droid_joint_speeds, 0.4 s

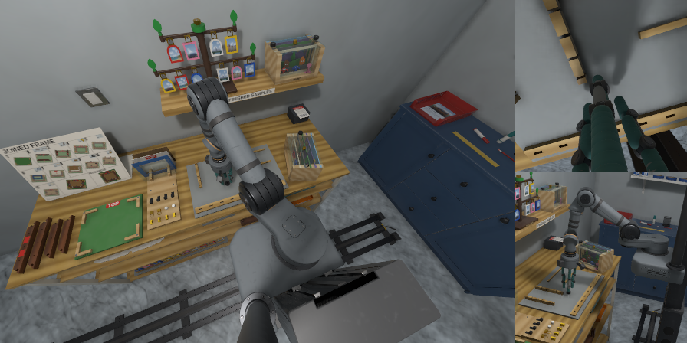R joints -23 7 50 123 -1 8 -13, 498 148 57, 0 0 -100, 44 -90 0, 39. Torso joints 864. Camera 5 145 864, 51 -18 -84, -34 -94 0

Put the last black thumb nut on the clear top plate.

[0.00, 0.00, 0.23, -0.05, 0.11, -0.21, -0.01, 0.70, 0.000]
